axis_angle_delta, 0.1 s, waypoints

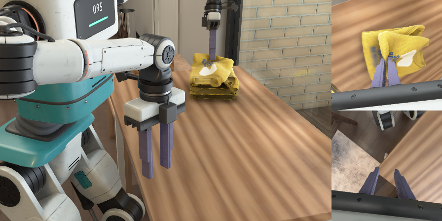R 370 -201 143, 0 0 -100, 43 90 0, 43. L 296 657 116, 11 -37 -92, 25 -89 39, 7. Base. Camera 637 -917 638, -29 86 -43, 95 32 0

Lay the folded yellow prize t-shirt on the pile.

right position: -0.1 0.1 0.0; rotation: 0.03 -0.02 1.00 0.5
left position: -0.4 1.1 -1.3; rotation: -0.42 0.89 -0.18 0.4; gripper: 0.5
base: 0.0 0.0 0.0
